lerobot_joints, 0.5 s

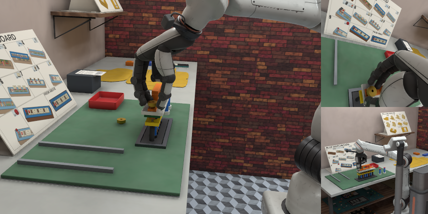R joints -24 -8 93 -60 92 37, 542 102 132, 0 0 -100, 80 -60 0, 29, tips 21 41 176, 34 91 178, 9 92 178, -14 57 94, -30 56 85. Torso joints 196. Base. Camera 439 895 368, 10 -95 -30, -99 -12 4
{"j1.pos": -24.3, "j2.pos": -7.8, "j3.pos": 93.2, "j4.pos": -59.8, "j5.pos": 91.6, "j6.pos": 36.5, "grip.pos": 21, "thumb_x.pos": 21.4, "thumb_y.pos": 40.9, "thumb_z.pos": 176.4, "index_x.pos": 34.2, "index_y.pos": 91.1, "index_z.pos": 178.0, "middle_x.pos": 8.6, "middle_y.pos": 92.0, "middle_z.pos": 177.6, "ring_x.pos": -13.8, "ring_y.pos": 56.9, "ring_z.pos": 93.7, "little_x.pos": -30.5, "little_y.pos": 55.8, "little_z.pos": 84.6, "t1.pos": 195.7, "forward.pos": 0.0, "left.pos": 0.0, "turn_left.pos": 0.0}

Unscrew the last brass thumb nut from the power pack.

{"j1.pos": -24.0, "j2.pos": -7.9, "j3.pos": 93.1, "j4.pos": -59.0, "j5.pos": 91.1, "j6.pos": 35.0, "grip.pos": 15, "thumb_x.pos": 21.4, "thumb_y.pos": 44.9, "thumb_z.pos": 176.4, "index_x.pos": 33.2, "index_y.pos": 86.1, "index_z.pos": 177.9, "middle_x.pos": 8.6, "middle_y.pos": 88.0, "middle_z.pos": 177.6, "ring_x.pos": -13.9, "ring_y.pos": 56.9, "ring_z.pos": 93.2, "little_x.pos": -30.2, "little_y.pos": 55.9, "little_z.pos": 84.6, "t1.pos": 195.7, "forward.pos": 0.0, "left.pos": 0.0, "turn_left.pos": 0.0}
